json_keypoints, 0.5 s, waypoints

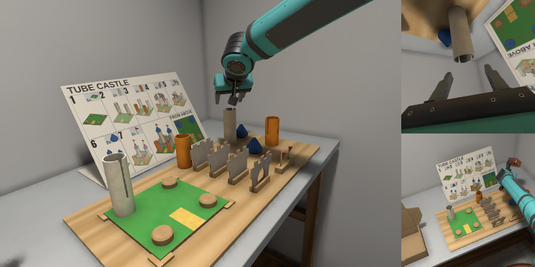R 653 -305 169, 47 -60 -65, 78 62 -1, 70. Camera 292 397 313, 54 -78 -32, -83 -55 -7
{"arm": {"points": [596.2, -233.2, 246.3, 618.0, -333.0, 169.0, 687.9, -277.1, 168.4]}}

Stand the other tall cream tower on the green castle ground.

{"arm": {"points": [606.9, -281.9, 274.0, 637.5, -343.8, 166.1, 672.3, -261.3, 165.8]}}
